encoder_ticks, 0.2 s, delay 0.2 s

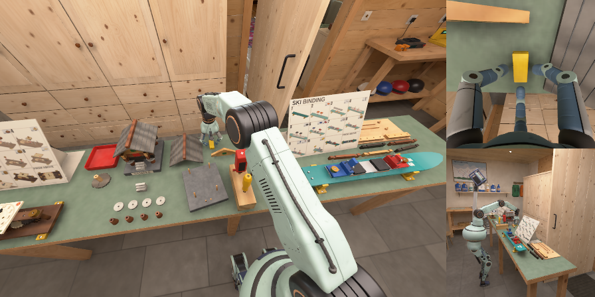R joints -16 56 57 -3 61 -44, 621 180 26, 0 -1 -100, 49 87 -1, 47, tips 0 -31 147, 27 15 147, -27 16 147. Torso joints 283. Base. Head -9 52. Camera 47 199 678, 61 -9 -78, -15 -99 0
1868,2685,2691,2017,2739,1549,47,0,-31,147,27,15,147,-27,16,147,283,0,0,2048,1950,2635

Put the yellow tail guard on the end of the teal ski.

1868,2695,2693,2016,2725,1549,47,0,-32,147,27,15,147,-28,16,147,283,0,0,2048,1951,2635
